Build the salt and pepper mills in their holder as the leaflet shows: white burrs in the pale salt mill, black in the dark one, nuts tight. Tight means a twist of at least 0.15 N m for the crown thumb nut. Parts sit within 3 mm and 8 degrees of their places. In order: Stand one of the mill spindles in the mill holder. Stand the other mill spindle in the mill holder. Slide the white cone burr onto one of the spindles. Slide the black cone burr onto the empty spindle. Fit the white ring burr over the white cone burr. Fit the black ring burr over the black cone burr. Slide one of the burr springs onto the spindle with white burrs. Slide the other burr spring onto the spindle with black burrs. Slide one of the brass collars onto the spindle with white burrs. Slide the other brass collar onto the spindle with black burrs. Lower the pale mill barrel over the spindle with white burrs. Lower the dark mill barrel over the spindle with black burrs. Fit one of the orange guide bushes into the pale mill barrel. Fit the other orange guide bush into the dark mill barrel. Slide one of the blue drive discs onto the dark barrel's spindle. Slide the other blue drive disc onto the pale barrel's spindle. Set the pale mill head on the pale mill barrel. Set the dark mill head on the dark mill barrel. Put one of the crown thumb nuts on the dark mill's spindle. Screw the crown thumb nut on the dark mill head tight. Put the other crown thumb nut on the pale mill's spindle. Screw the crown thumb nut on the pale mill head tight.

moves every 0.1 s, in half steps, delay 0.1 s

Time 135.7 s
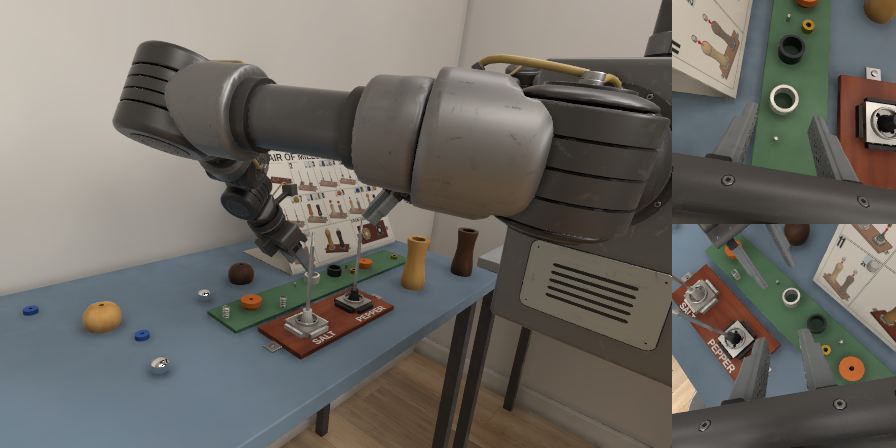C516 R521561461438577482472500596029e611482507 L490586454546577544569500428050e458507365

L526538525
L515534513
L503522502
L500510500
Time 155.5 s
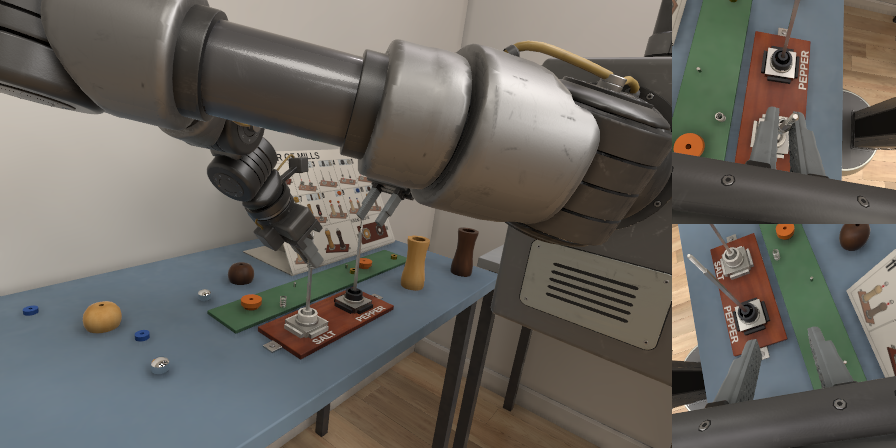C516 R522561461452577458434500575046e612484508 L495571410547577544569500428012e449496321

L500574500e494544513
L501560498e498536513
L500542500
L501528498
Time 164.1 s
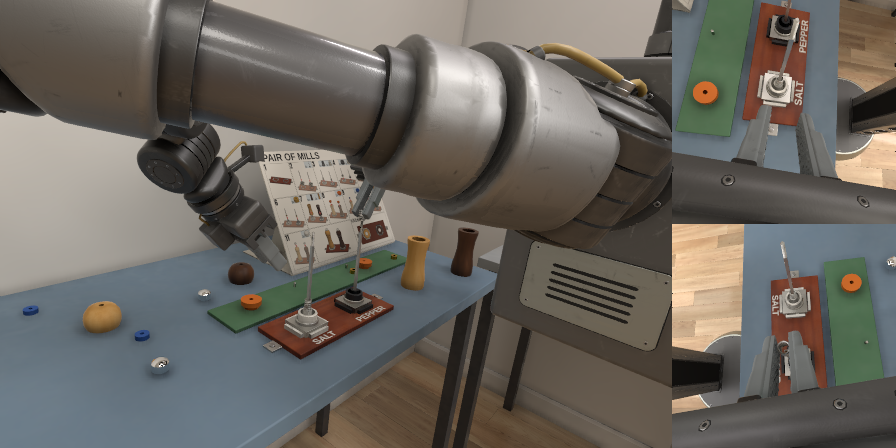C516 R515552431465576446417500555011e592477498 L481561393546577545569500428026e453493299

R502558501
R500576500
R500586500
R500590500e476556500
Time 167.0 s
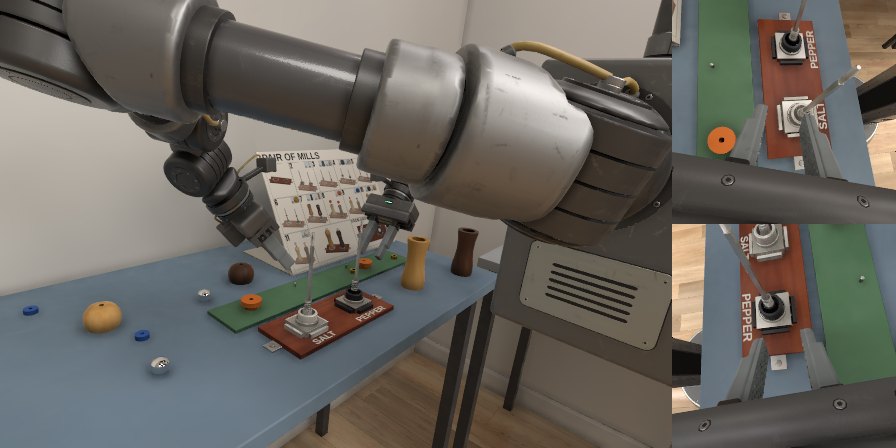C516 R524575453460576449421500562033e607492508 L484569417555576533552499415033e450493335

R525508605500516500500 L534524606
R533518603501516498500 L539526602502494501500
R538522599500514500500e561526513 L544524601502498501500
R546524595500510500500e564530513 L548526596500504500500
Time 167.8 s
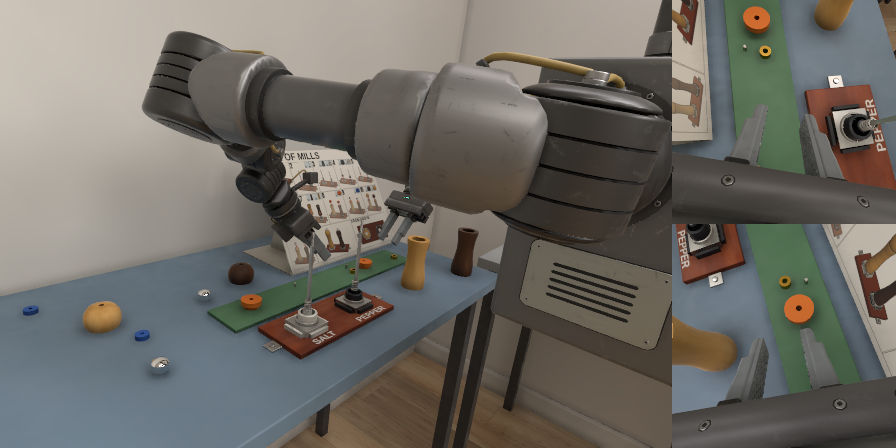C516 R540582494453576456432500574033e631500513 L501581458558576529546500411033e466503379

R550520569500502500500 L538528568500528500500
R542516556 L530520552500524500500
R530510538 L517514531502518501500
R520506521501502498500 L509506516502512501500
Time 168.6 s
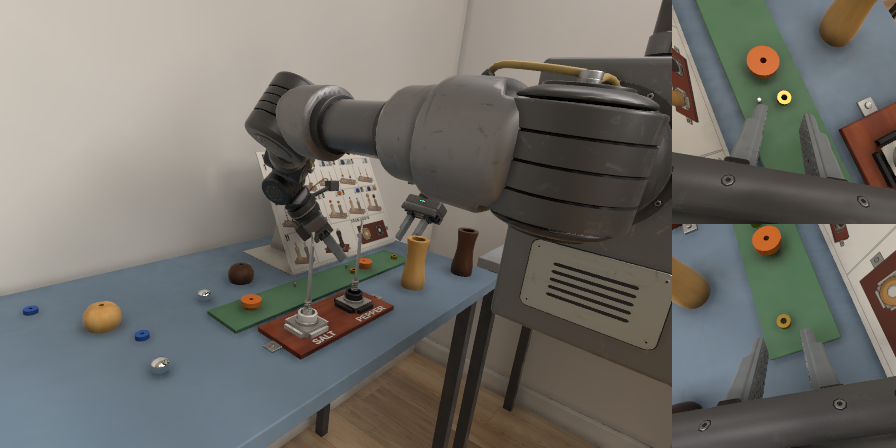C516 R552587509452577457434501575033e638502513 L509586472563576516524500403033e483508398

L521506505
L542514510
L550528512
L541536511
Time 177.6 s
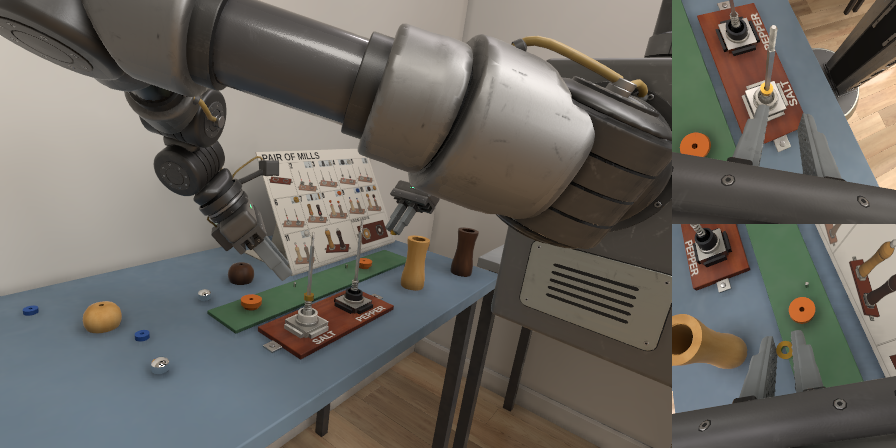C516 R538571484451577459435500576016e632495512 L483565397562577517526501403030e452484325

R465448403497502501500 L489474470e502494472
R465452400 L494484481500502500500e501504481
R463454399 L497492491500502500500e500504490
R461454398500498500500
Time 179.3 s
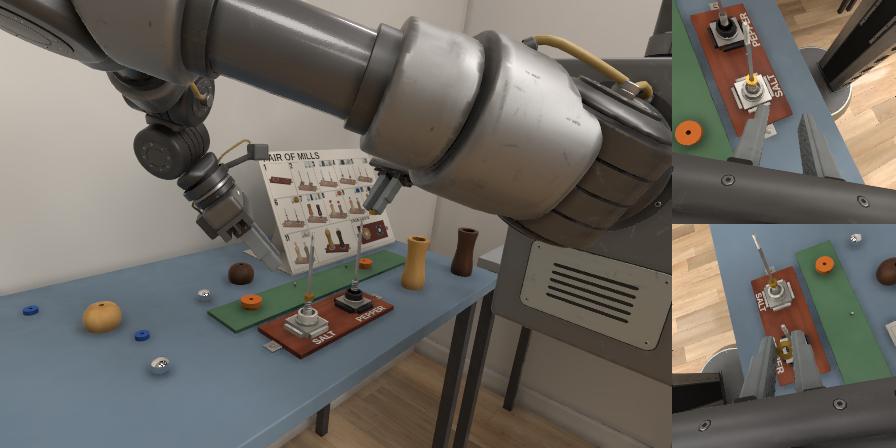C516 R518549434452577457434500575016e598479501 L481561392562577515524500403030e452483320

R474508477
R486514488
R498522496
R502534501
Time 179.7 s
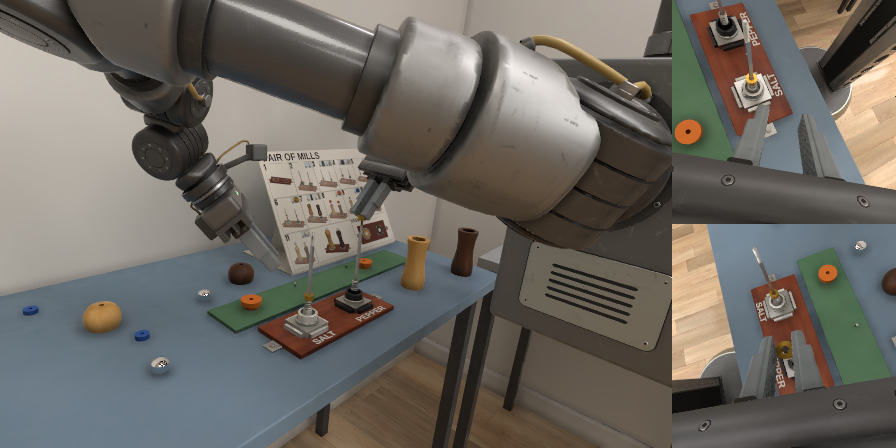C516 R514552431452577458434500575016e593481500 L481561392562577515524500403030e452483320

R500546500e489528505
R498564499e485538504
R498576499
R500582500
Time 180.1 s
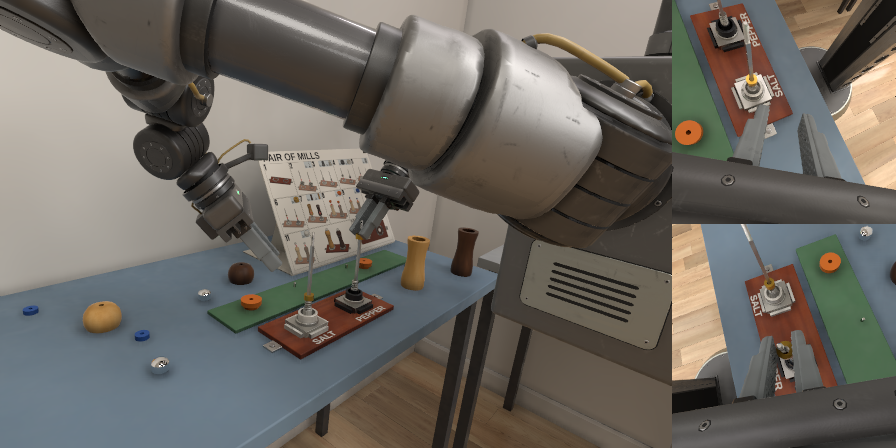C516 R514564431452577457434500575016e590489501 L481561392562577515524500403030e452483320

R502576501
R502566501
R500552500
R500538500
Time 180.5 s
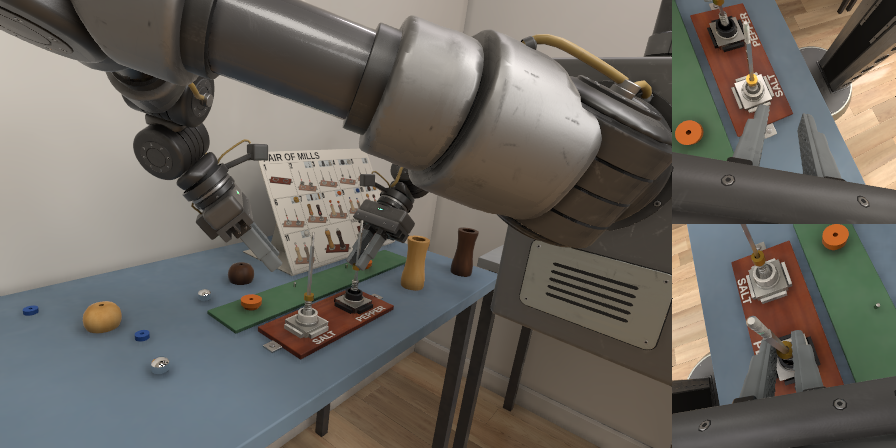C516 R514578431452577457434500575016e588501502 L481561392562577515524500403030e452483320

R503524499
R502512501
R500504500
R500500500
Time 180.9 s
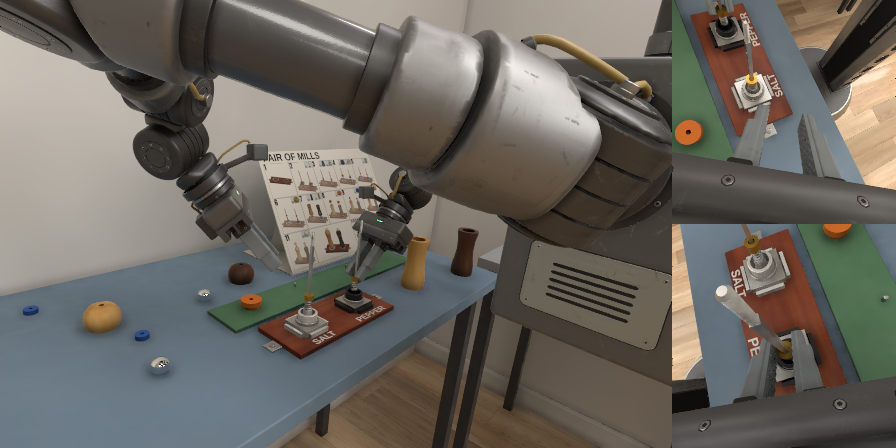C516 R514582431452577457434500575016e588503502 L481561392562577515524500403030e452483320

hold
hold
R500500500500500500515
R500500500500500500514
hold
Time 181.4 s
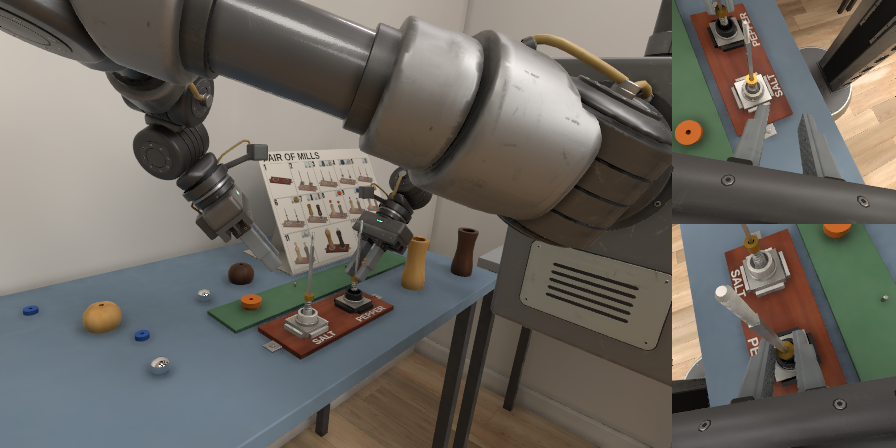C516 R514582431452577458434500575030e588503502 L481561392562577515524500403030e452483320

hold
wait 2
R514484512500500500536 L500500524500500500536
R531466526 L501498552
R550452547499502502500e568456525 L506494582500502500500
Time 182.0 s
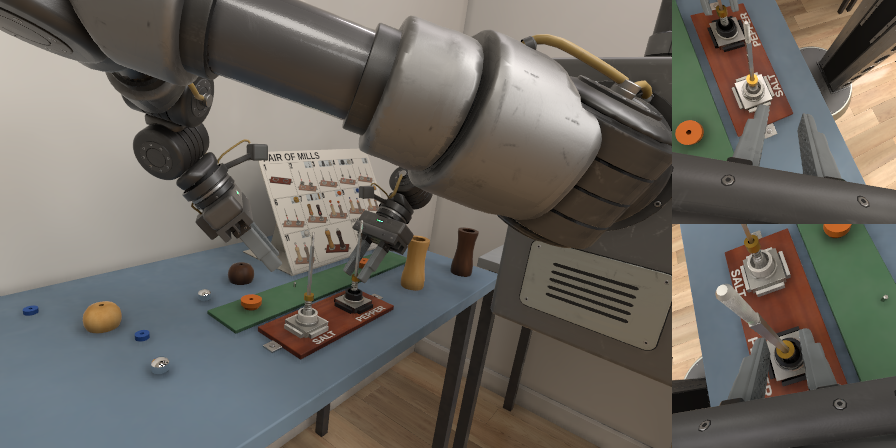C516 R516579433452577458434500575038e592501504 L481561395563576516524500403037e452483325

R566450560500504500500e589454530 L510492602500504500500
R574452568500508500500e607464532 L515488612500506500500
R579458572500508500500e619472529 L519484613500506500500
R581464576500512500500e628478523 L528484611
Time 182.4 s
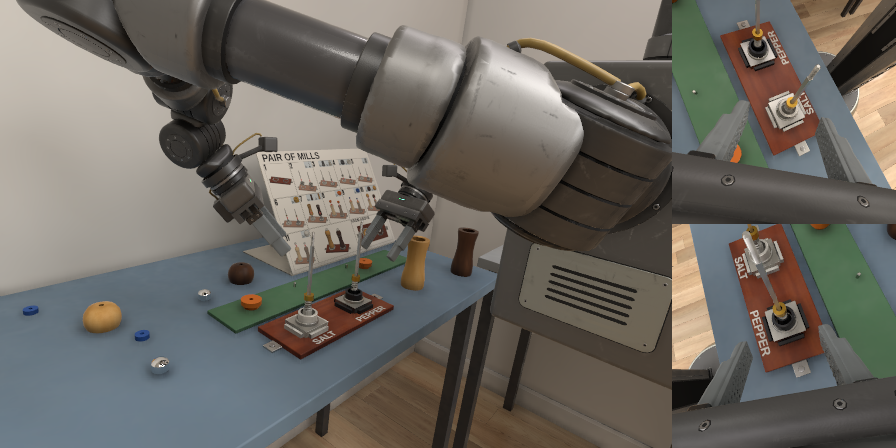C516 R529570445450576460437500578066e613493510 L483559416563576513521500402066e455483347

R583470574498514499500e627488513 L535482607502502501500
R583472574500516500500e630494505 L547480601
R585478574500516500500e634498496 L561480595502498501500
R588484573501514498500 L576480584500490500500
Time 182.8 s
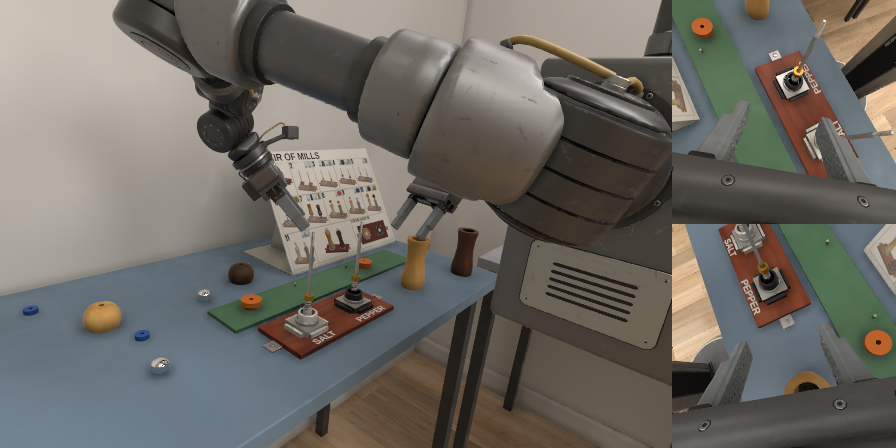C516 R546563461445576465445499584066e641491511 L491555438563576512519500402066e462483366

R591488573499512497500 L589484571500484500500
R593494569500510500500 L600492552502478501500
R593500569500508500500 L607502535502474501500
R594506568 L611512523500468500500
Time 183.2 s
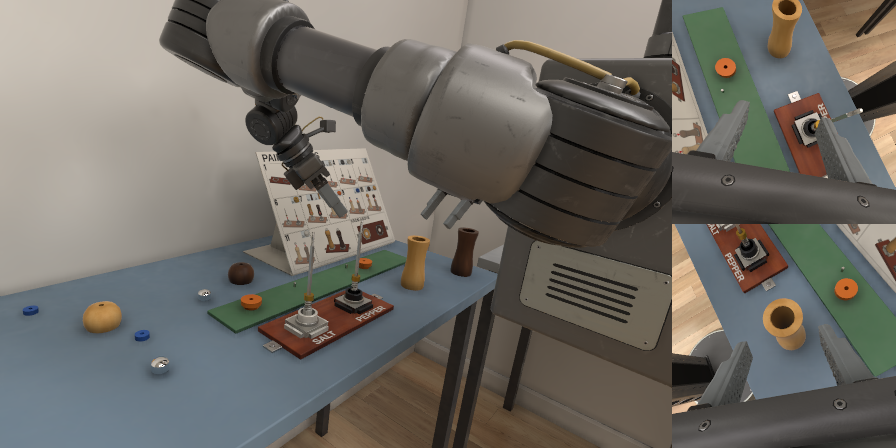C516 R565561475442576470453500588066e669497506 L510553452561577519530500405066e465487373

R592508568501504498500 L608522519501464498500
R592512568 L604534518501462498500
R589514564 L595540517501462498500
R581514556 L579540516500466500500
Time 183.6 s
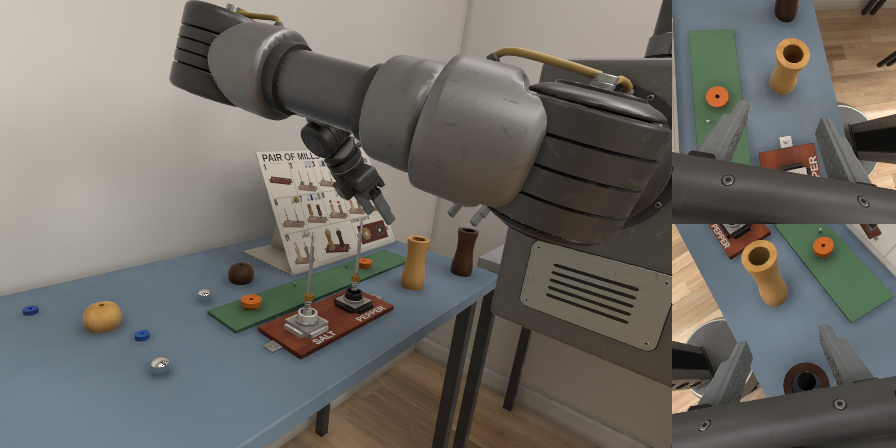C516 R584563489442576471455499589066e688505496 L532559456555577534553499415066e466495378

R566514545 L557536515502470501500
R546512532499502497500 L535526512502478501500
R528508522 L518516505501486498500
R512504511 L506506502
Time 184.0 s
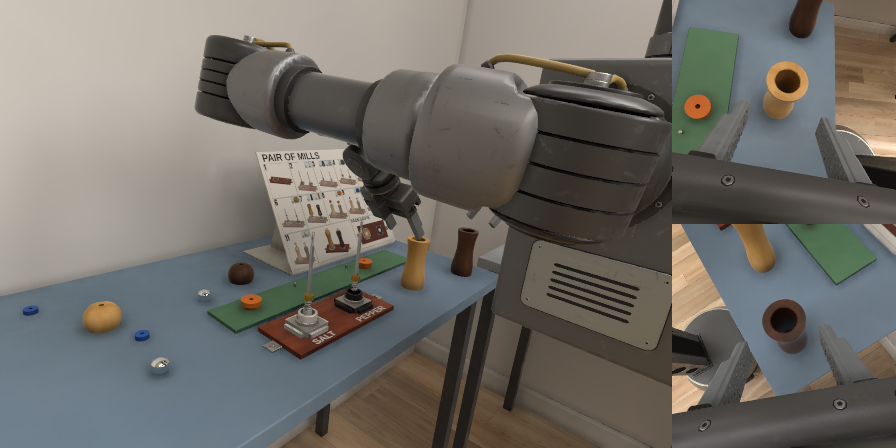C516 R597566497442576471456500590066e694509491 L543565459547577544568500427066e469500383

hold
R500500500500500500500
hold
hold
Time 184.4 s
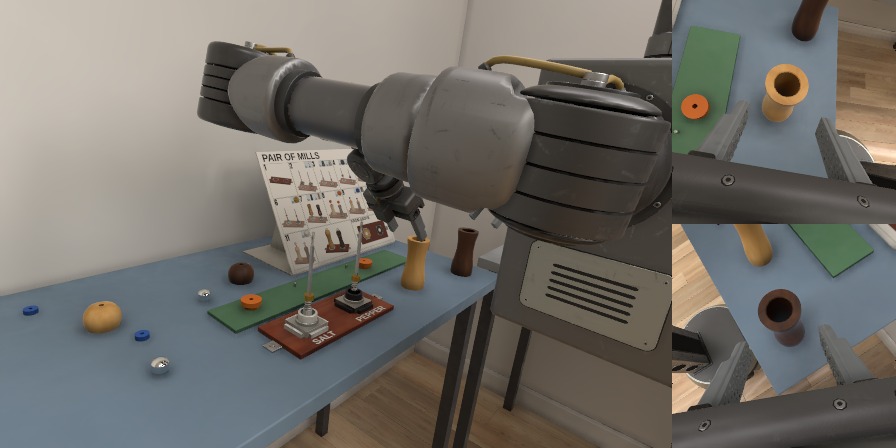C516 R598566498442576471456500590066e694509491 L544565459547576545569500428066e470500383

L511504512
L525508524
L538514536
L540520540
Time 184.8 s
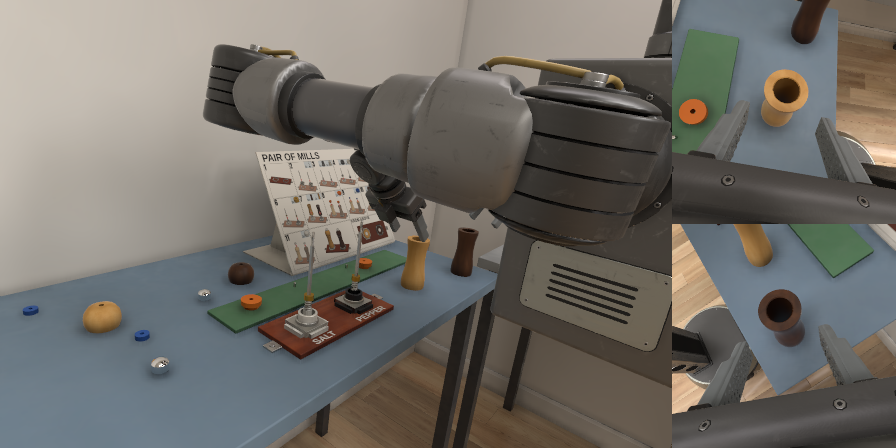C516 R597566498442576471456500590066e694509491 L547567462547576544569500428066e473502388

L532528532
L519532518
L507528507
L502520501
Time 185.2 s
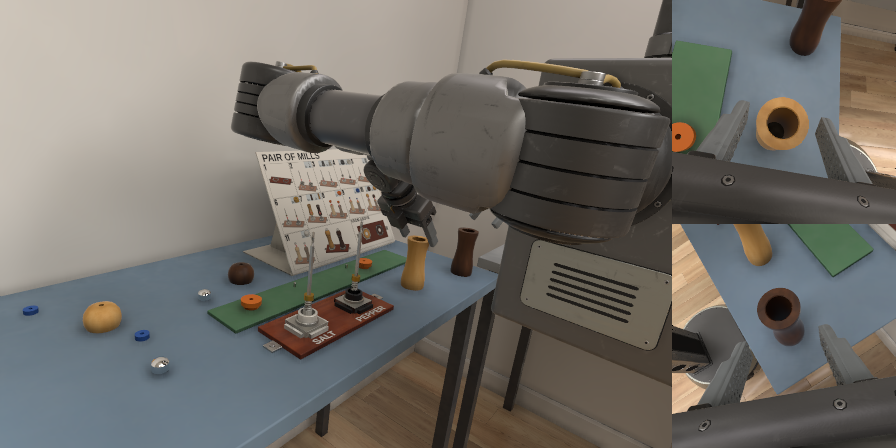C516 R598566498442576471456500590066e694509491 L553572468547577544569500428066e478506393

L500510500
hold
hold
hold
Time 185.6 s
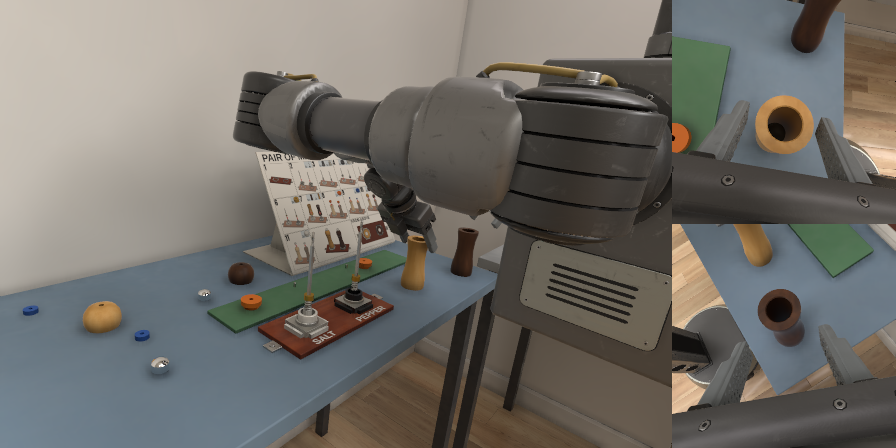C516 R598566498442576471456500590066e694509491 L553574468547576544569500428066e478507393

hold
L500500500499500502477
L500500500
L500500500500500500500
hold
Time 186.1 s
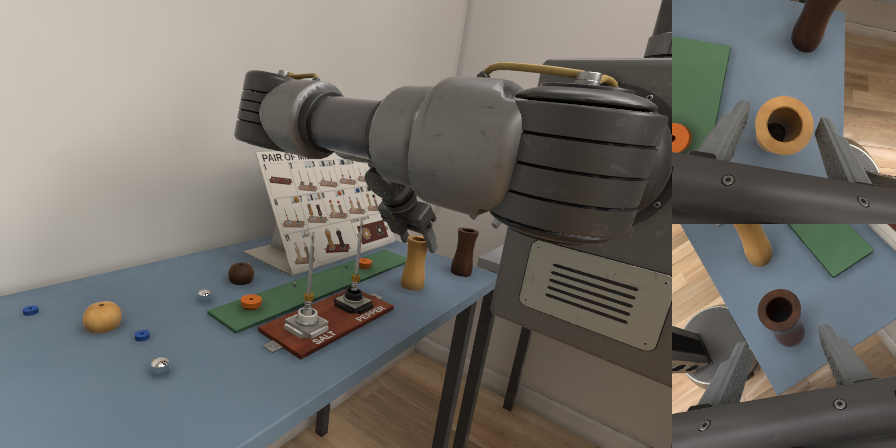C516 R598566498442576471456500590066e694509491 L553574468546577544569500428052e479507394

hold
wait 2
L500500500500500500490
hold
hold
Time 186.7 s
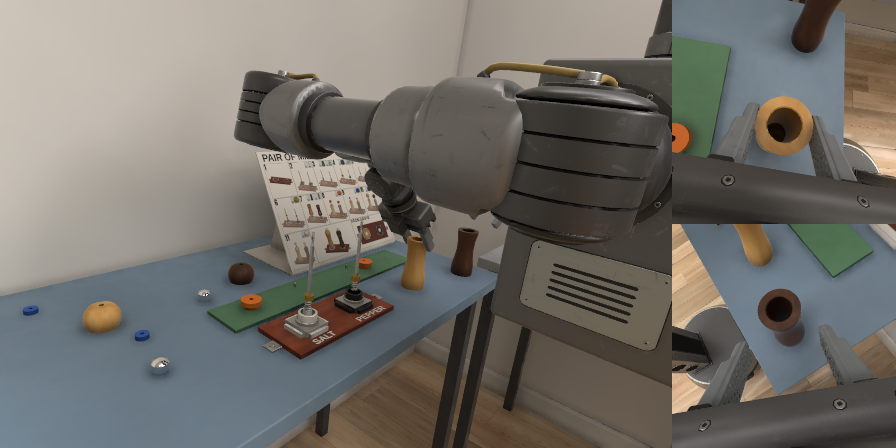C516 R598566498442576471456500590066e694509491 L553574468547577544569500428048e479507394

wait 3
L499476497e501472498
Re500500500 L496448495e496454495
L487420484
L477404470
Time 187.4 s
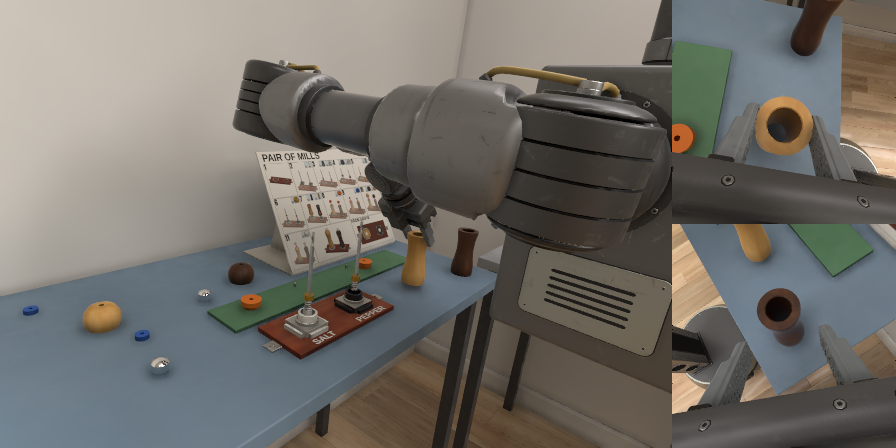C516 R598566499442576471456500590066e694509491 L552568468546577544569500428048e477499392

L466402454
L459404450500498500500
L455408445
L452412440
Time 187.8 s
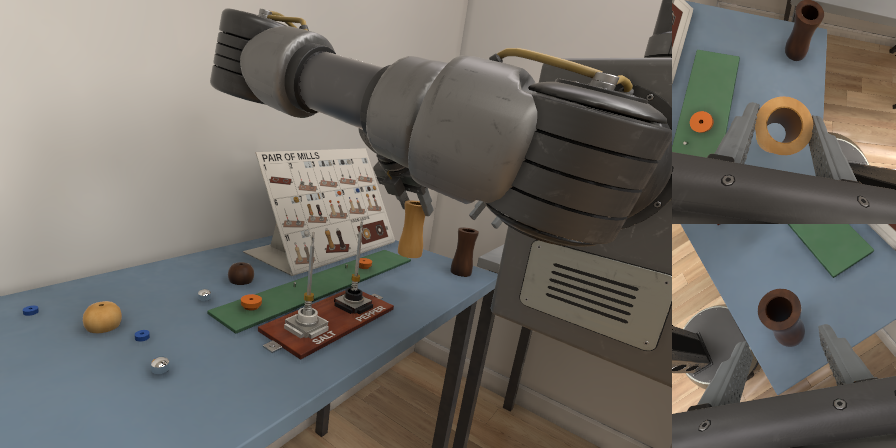C516 R598566498442576471456500590066e694509491 L545548459546577545570500429048e470486380

L447414436
L443418434
L440424432e467454407
L437432430e471460402
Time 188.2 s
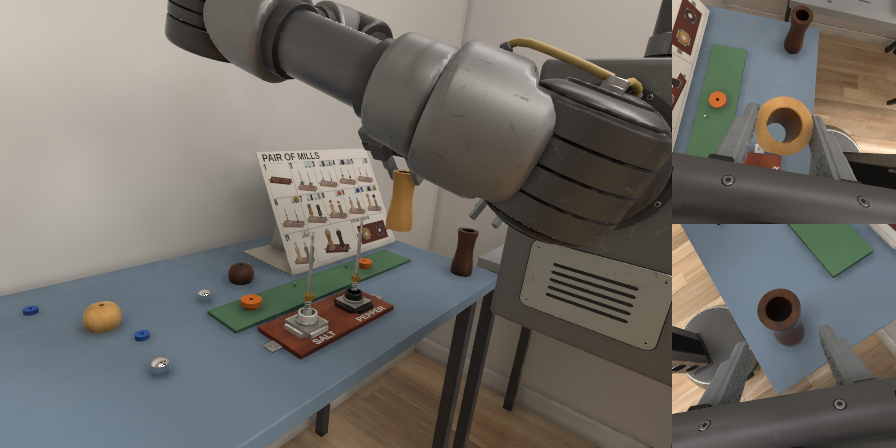C516 R598566498442576471456500590066e694509491 L534531446546577545570500429048e463476363

L432438426
L427446426
L423456425
L417468423
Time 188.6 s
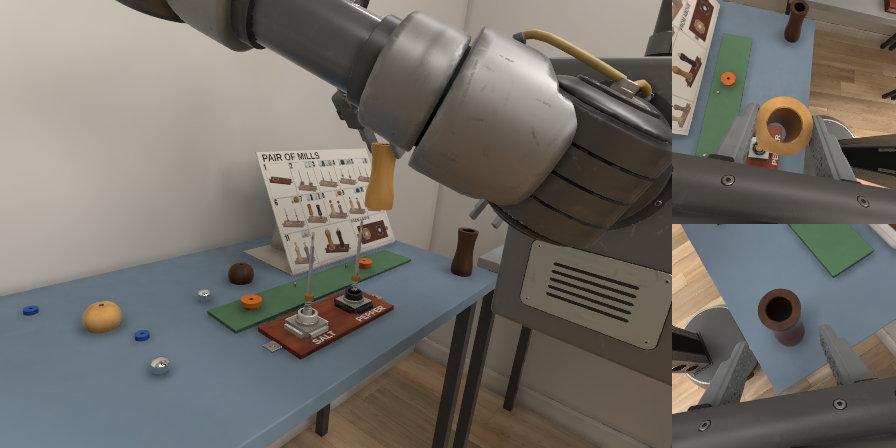C516 R598566498442576471456500590066e694509491 L520518431546577545570500429048e457472341

L414486421
L414504424500502500500
L422530434e490528416
L434552447
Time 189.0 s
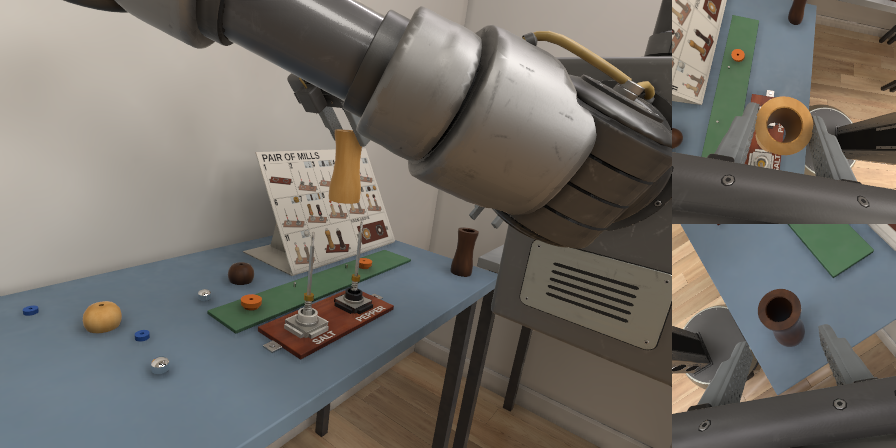C516 R598566498442576471456500590066e694509491 L503517415546576545570501428048e454477321

L457570468
L481584485
L495592497
L498594499
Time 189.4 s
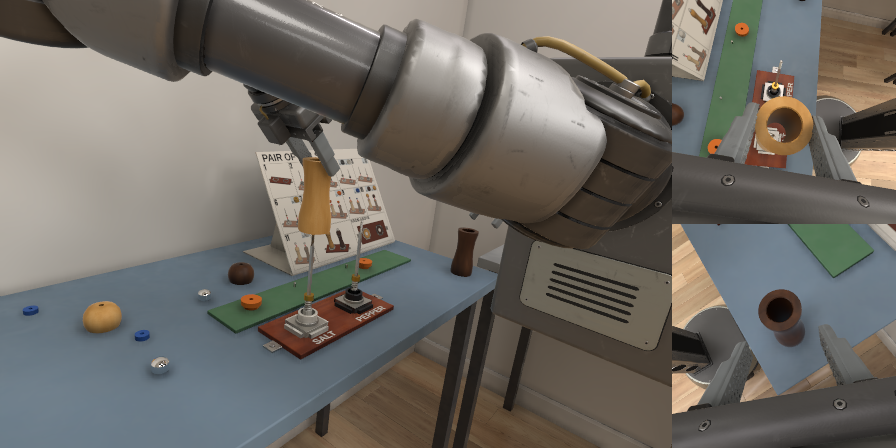C516 R598566498442576471456500590066e694509491 L496532409546576545569500428048e451486316

L498594499
L501590498e492542504
L501586498
L500574500
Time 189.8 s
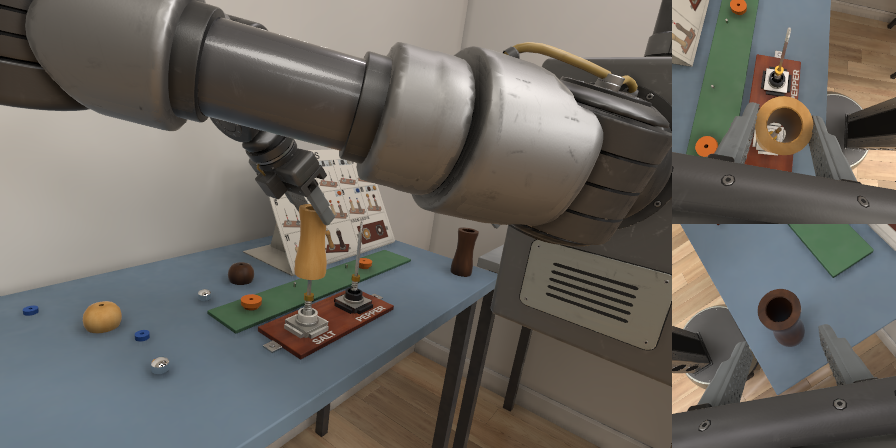C516 R597566498442576471456500590066e694509491 L495551409546577545569500428048e450495317

L500556500
L498538499
L498518499
hold
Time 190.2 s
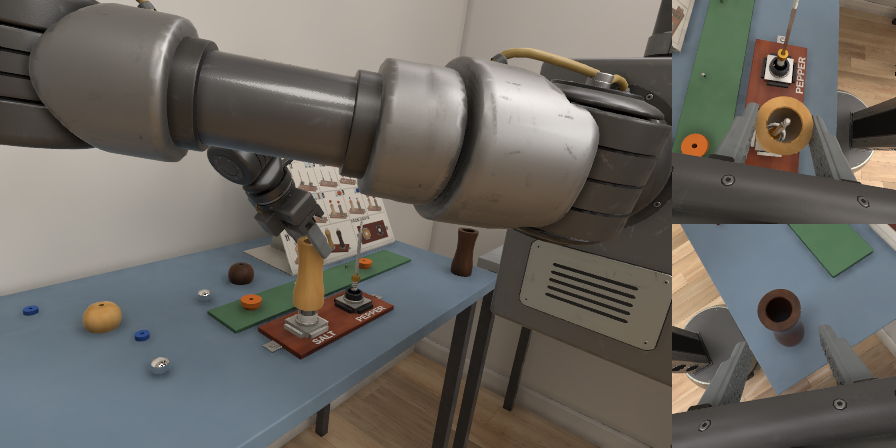C516 R597566498442576471456500590066e694509491 L495562409546577545569500428048e449501317

hold
hold
hold
L502510501
L502522501
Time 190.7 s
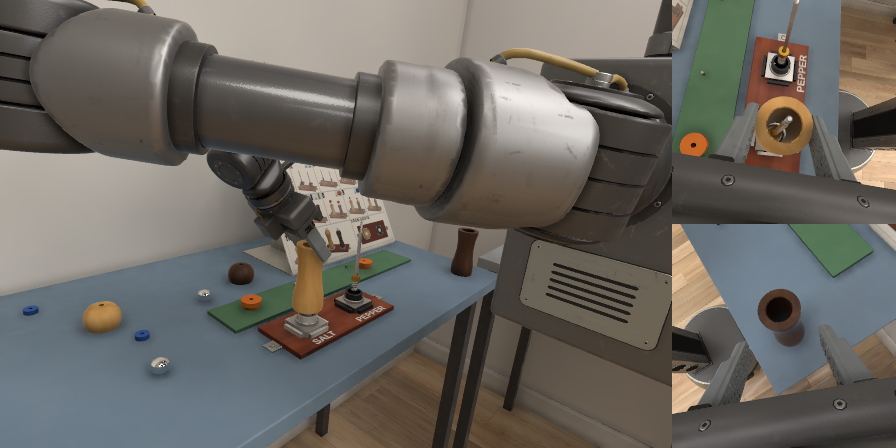C516 R598566498442576471456500590066e694509491 L495563409546577545569500428048e449501317

L503526499
L500524500
L500520500
L501516498
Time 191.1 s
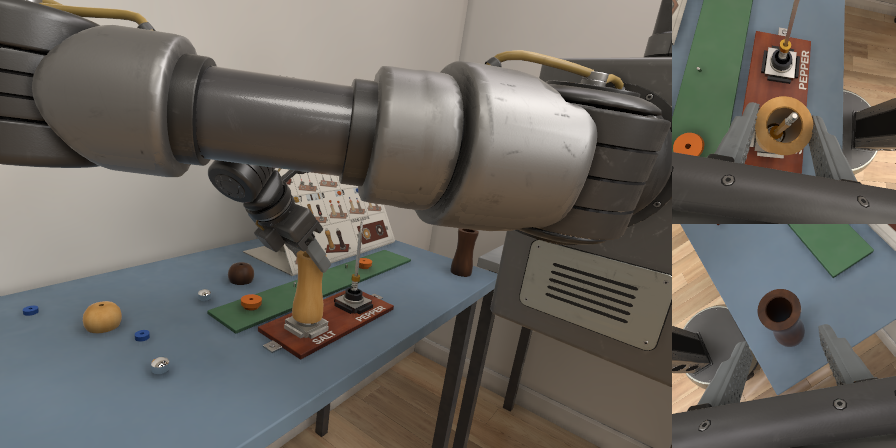C516 R598566498442576471456500590066e694509491 L496568410546577545569500428048e449504318

hold
L500502500
hold
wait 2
R486502493 L500500500500500500515
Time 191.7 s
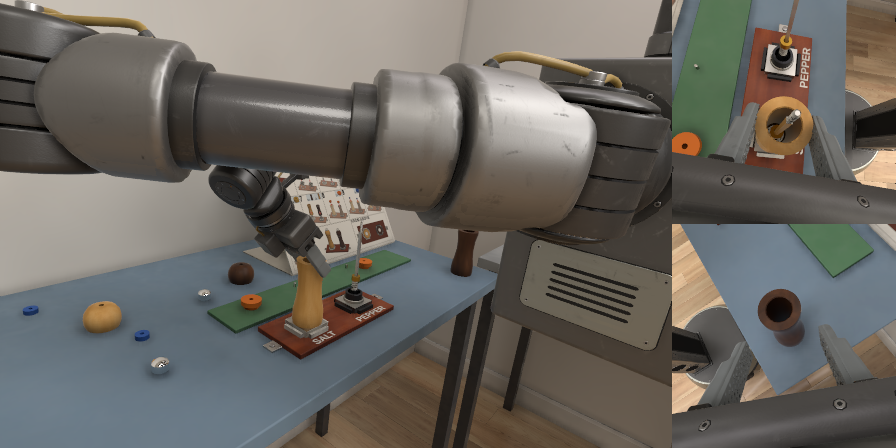C516 R598566498442576471456500590066e694509491 L496569410546577545569500428048e449505318

R470506484
R455512477
R452520474 L498500499
R462528481
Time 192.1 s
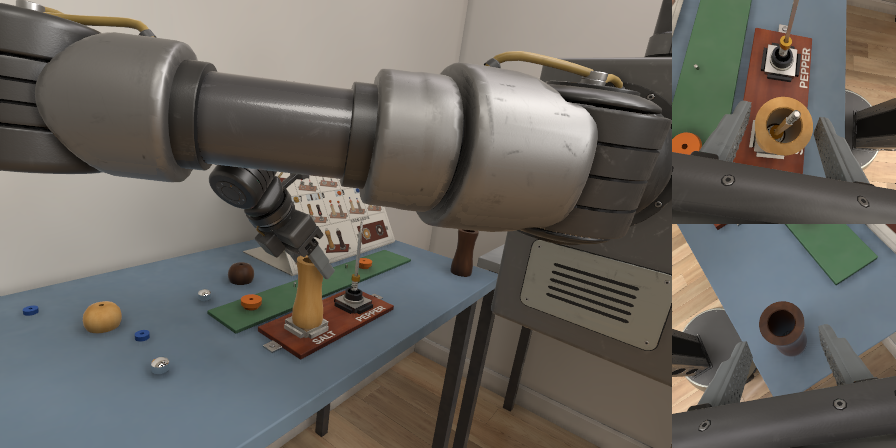C516 R591568495442577471456500590066e689507495 L496569410546577545569500428063e449505318

R476530489
R489526495
R497520498
R500512500
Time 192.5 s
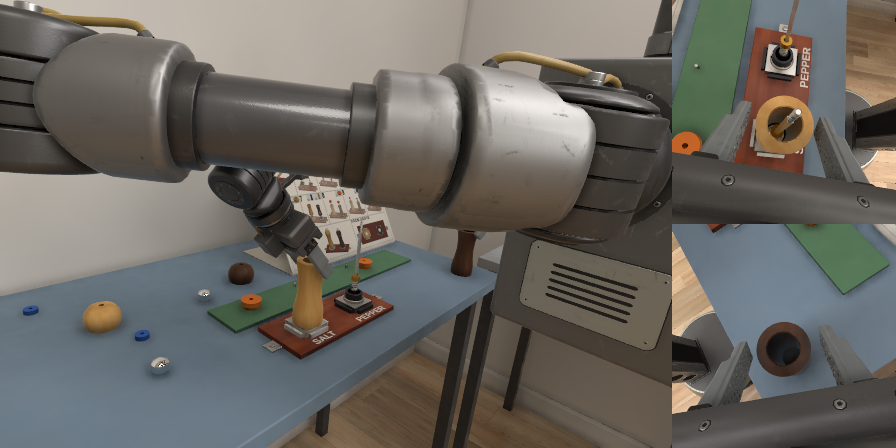C516 R586573493442576471456500590066e686507497 L496569410546577545569500428063e449505318

hold
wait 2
R501500498500500500476
hold
hold
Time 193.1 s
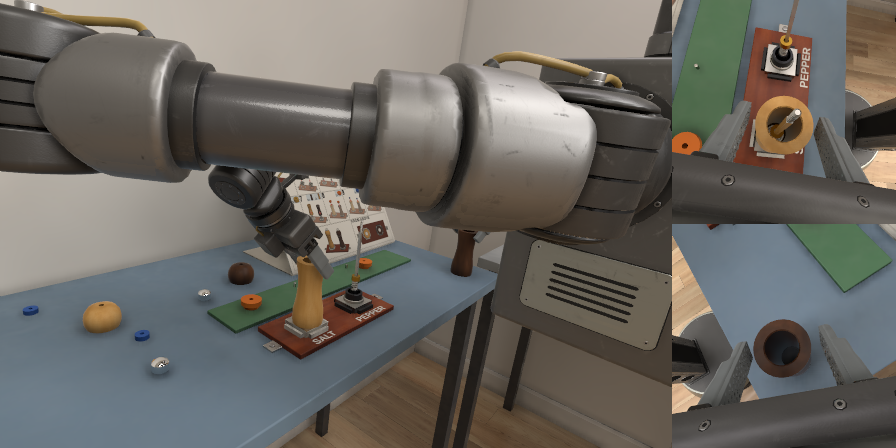C516 R586575493442576471456500590066e686507497 L496569410546577545569500428063e449505318

hold
hold
hold
hold
hold
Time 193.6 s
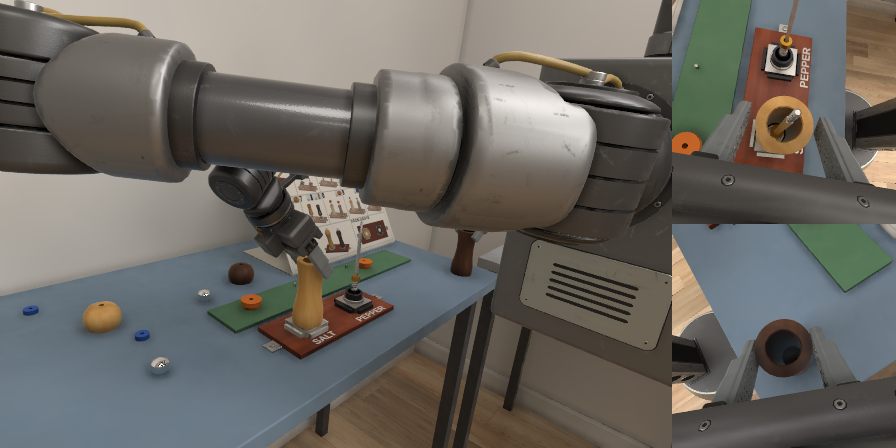C516 R586574493442576471456500590049e686507497 L496569410546577545569500428063e449505318

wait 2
R500476500500500500490 L490486490
R497450498 L478474480
R481424485502496501500 L458466473500502500500
R466414469500494500500e475464515 L445472474500504500500e506476467
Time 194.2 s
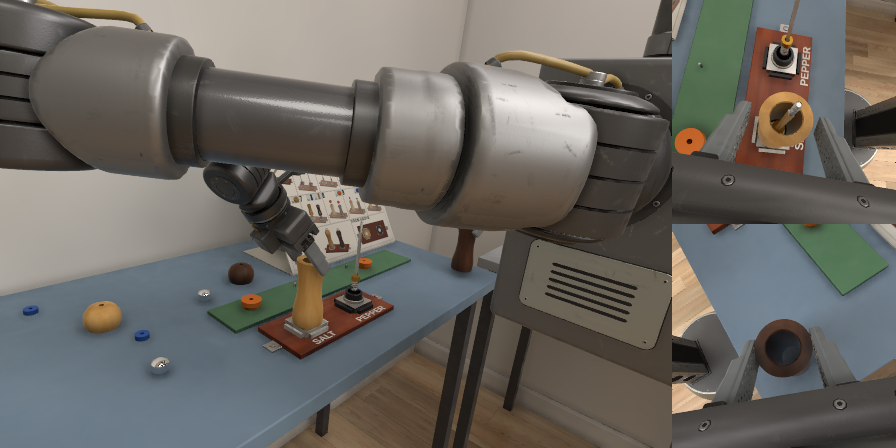C516 R586568493442576471456500590049e686505497 L493565407546577545569500428063e449503313

R447416456500492500500 L426492488500506500500
R438422450500492500500 L414516504
R429430444500492500500 L415540521
R429434441500492500500 L425556531498498499500
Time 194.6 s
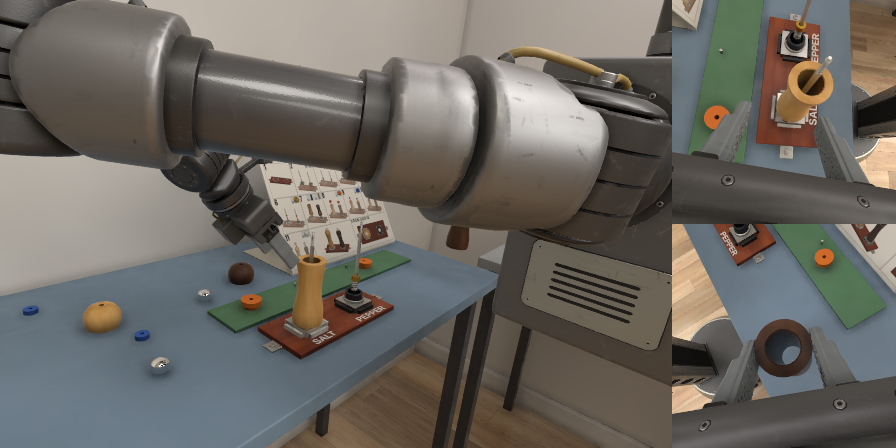C516 R575551483444577469451500587049e675495502 L477565405548576543567500426063e449502314

R427436437e419438522 L435564535499494502500
R427438437499496502500e418438516 L446566533
R427438437499496502500e411436509 L457560531
R428440438e413438503 L467550526500498500500
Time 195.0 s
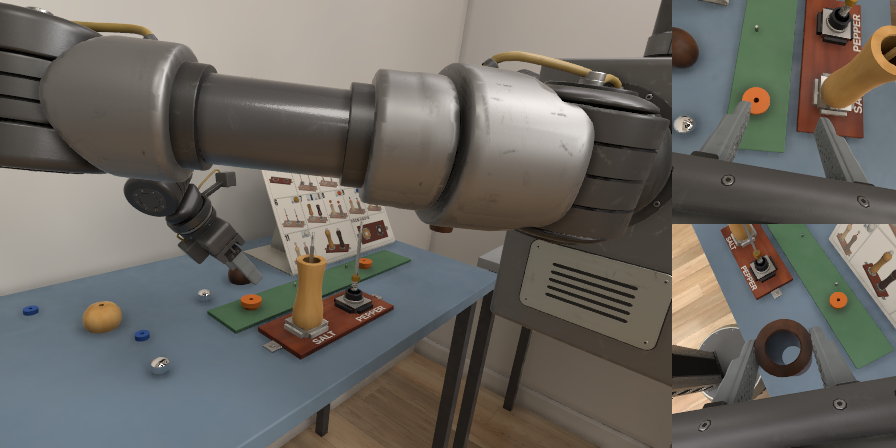C516 R560538470445577467448500585049e658482506 L464578412547577544569500427063e448507323

R427442437e412436497 L478536518
R427442437500502500500 L485522511
R426442434500504500500 L494510505
R425446433
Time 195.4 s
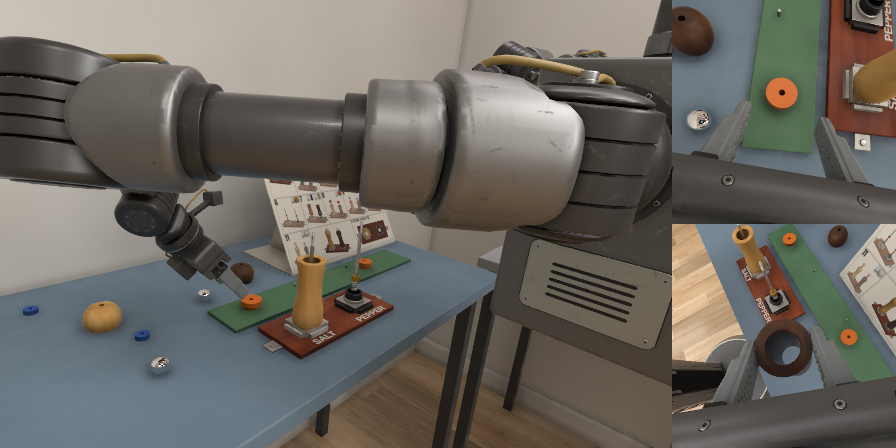C516 R545526458445577467448500585049e639469504 L460584416547577544569499428063e448510328

R423454432499504502500
R418462432499504502500e401446463
R418480429500504500500
R418498429
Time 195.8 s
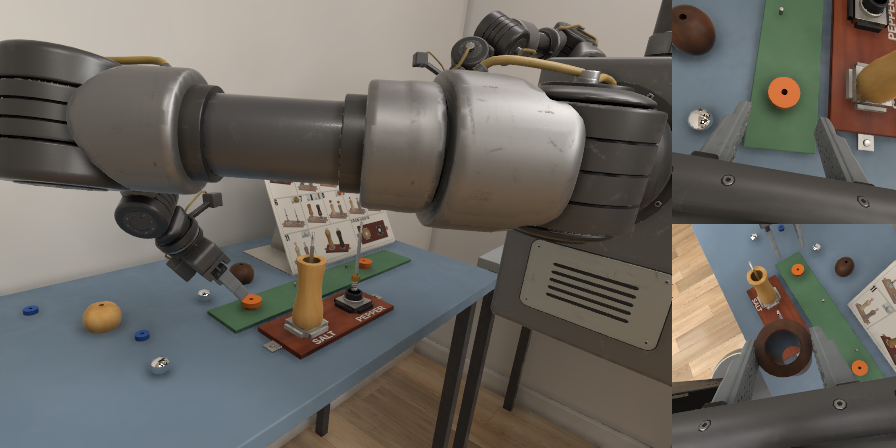C516 R528518444445577468450500587049e618458497 L460585416547577544569500428063e448510328

R429526437 L498500499
R445548452501498503500
R470568477
R490582493499498502500e462546510
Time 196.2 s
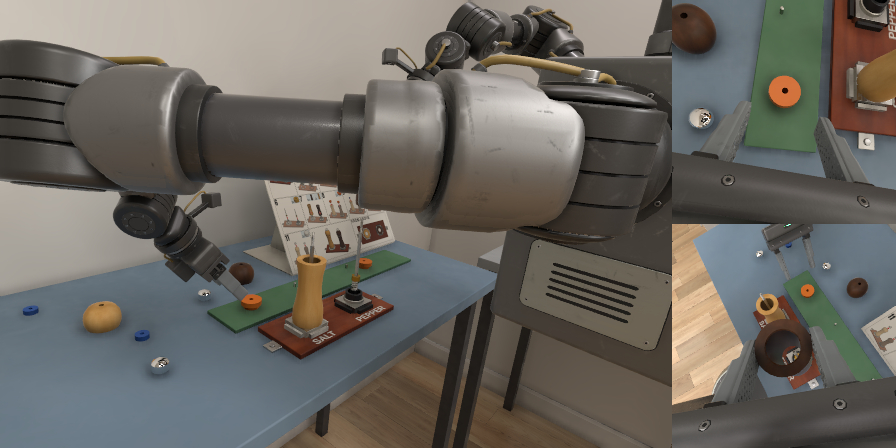C516 R515524431444577468450500587049e600460493 L459585416547577544569500428063e448510328

R502590501e471552517
R503592502e471558517
R502594501e472564520
R500590500e473564515
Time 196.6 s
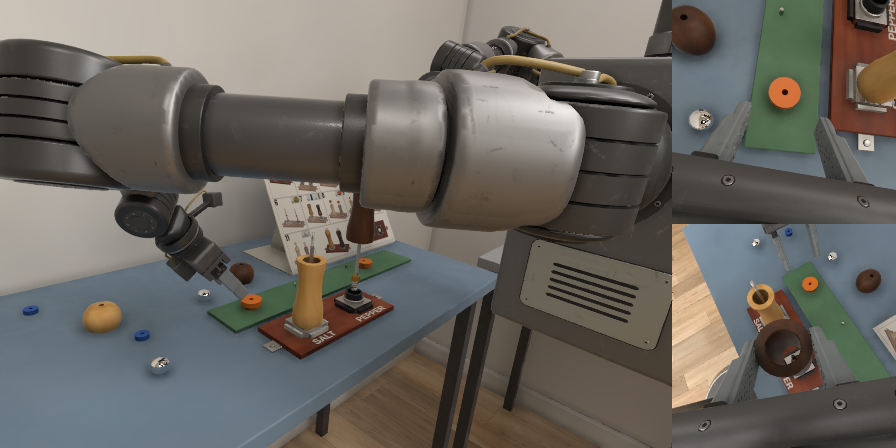C516 R514542431444576468450500586049e594472497 L460585416546577544569500428063e448510328

R502582501
R503572502
R502554501
R502536501
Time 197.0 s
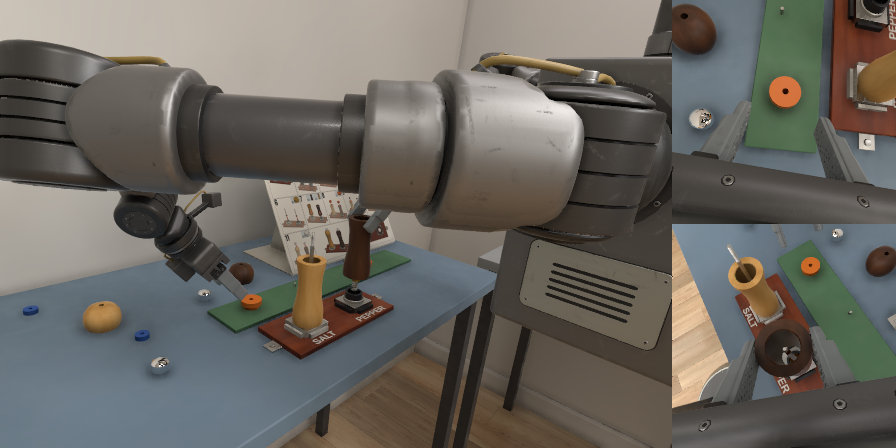C516 R514559431444576468450500586049e590484499 L460585416546577544569500428063e448510328

R500518500
hold
hold
hold
